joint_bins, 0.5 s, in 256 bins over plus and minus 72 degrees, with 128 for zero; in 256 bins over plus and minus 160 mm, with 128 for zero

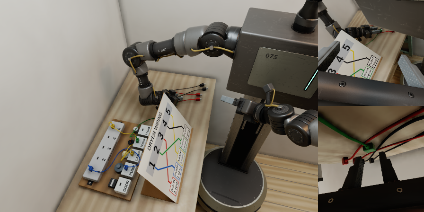R joints 5 72 -80 98 -62 4 127, -62 -453 36, -74 31 -60, -39 -92 0, 30. L joints 104 2 -118 132 0 -2 -138, 188 -128 387, -52 -69 -50, -40 72 -57, 110. Torso joints 934. Base. Camera 807 -136 1058, -57 -30 -77, -40 91 -6

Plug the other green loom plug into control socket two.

127 124 127 123 129 128 125 71 128 128 128 128 128 128 128 255 128 128 128 128
